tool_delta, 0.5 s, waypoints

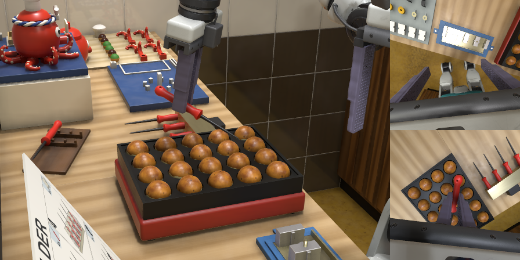R -19 394 931, -14 99 6, 42 0 91, 14. L 267 315 632, 0 100 0, -68 0 73, 128. Base. Camera 571, 0 43 90, 100 -1 0

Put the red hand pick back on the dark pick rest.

R606523534516469550486 L500500500 B500500500
